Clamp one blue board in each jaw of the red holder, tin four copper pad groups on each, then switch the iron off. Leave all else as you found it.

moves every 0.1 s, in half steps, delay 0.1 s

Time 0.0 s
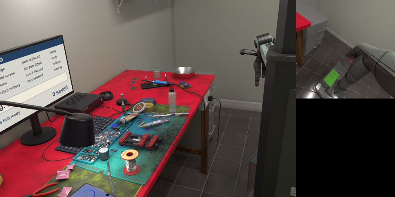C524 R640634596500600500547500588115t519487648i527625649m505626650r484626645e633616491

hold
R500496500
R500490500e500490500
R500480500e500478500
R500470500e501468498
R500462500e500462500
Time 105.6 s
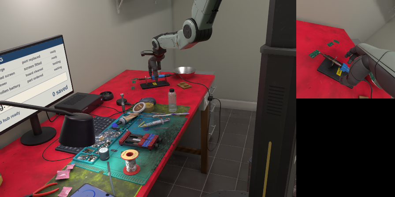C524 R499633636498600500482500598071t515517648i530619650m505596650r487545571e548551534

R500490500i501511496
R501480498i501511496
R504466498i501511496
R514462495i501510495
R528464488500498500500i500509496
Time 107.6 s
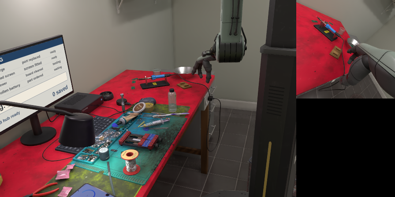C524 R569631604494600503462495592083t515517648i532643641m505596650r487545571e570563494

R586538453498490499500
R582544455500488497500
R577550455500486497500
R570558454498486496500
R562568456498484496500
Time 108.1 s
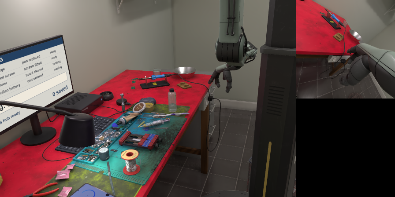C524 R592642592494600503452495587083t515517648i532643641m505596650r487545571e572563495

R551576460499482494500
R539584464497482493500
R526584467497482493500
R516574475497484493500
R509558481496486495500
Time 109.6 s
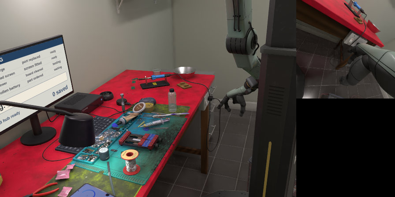C524 R604672579500600500434500575085t515517648i532647639m505596650r487545571e585560509

Ri501504497
hold
hold
hold
hold
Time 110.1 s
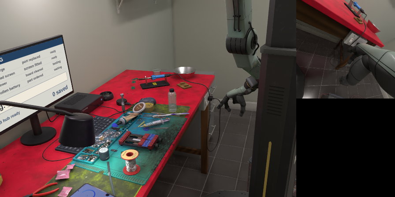C524 R604672579500600500434500575085t515517648i532647639m505596650r487545571e585560509

R491500506500500503500
R479502515502502504500
R468504521504502508500
R457504525505504514500
R458504527506504512500
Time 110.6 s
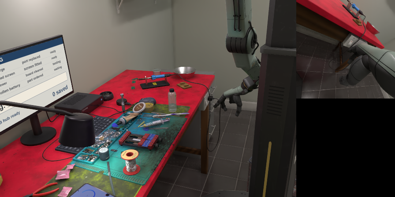C524 R597673583493600502435494576085t515517648i532647639m505596650r487545571e586560512

R465502524504502508500
R474500516503502507500
R480500510
R483502507
R485502507i501504497
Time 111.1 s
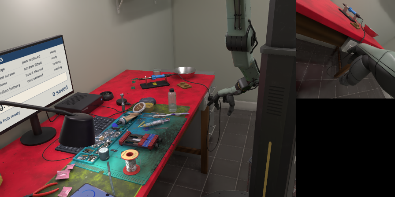C524 R590673588489599505437489577084t515517648i531645640m505596650r487545571e586559515

R496500502
R508500496i502504497
R523498489i503504497
R537494483i501504497
R546488474
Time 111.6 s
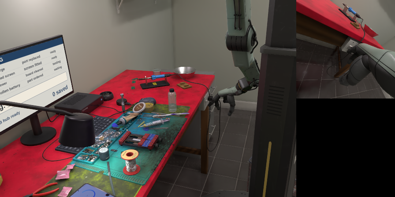C524 R594673586489599505437489577083t515517648i533643641m505596650r487545571e587559514

R548484471i499505497
R539486474
R529490481
R514496491i500504497
R504498498i500504497
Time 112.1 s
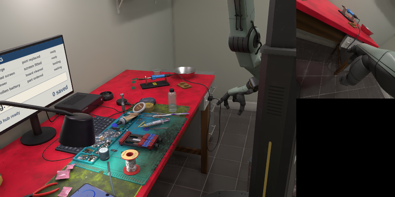C524 R603669580488599505437489577085t515517648i532646639m505596650r487545571e589559511

hold
hold
hold
hold
hold
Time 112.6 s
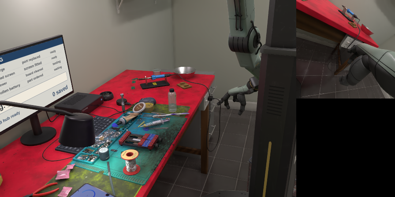C524 R603669580489599505437489577084t515517648i532645640m505596650r487545571e588559511

hold
hold
hold
hold
hold
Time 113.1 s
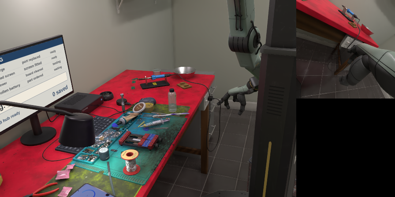C524 R603669580489599505437489577084t515517648i532645640m505596650r487545571e588559511

hold
hold
hold
hold
hold
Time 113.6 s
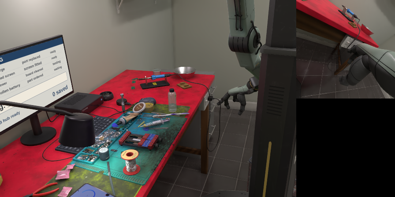C524 R603669580489599505437489577084t515517648i532645640m505596650r487545571e588559511

done
